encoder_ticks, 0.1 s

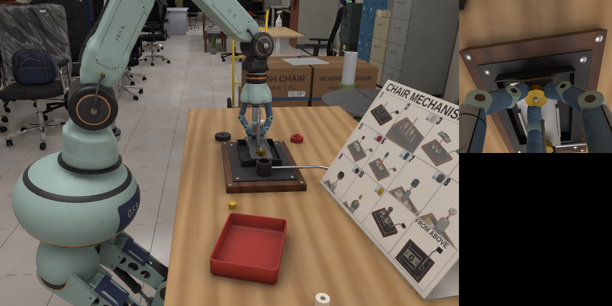R joints -28 12 112 -13 49 63, 368 181 910, 1 -8 -100, 90 -44 5, 21, tips 0 -18 146, 16 11 146, -17 8 147. Torso joints 194. Base. Camera 454 -907 1304, -14 91 -39, 99 15 0
1726,2190,3321,1904,2602,2759,21,0,-18,146,16,11,146,-17,8,147,194,0,0,2048

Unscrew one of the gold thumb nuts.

1727,2191,3318,1910,2602,2423,6,0,-6,140,1,-1,137,2,2,138,194,0,0,2048
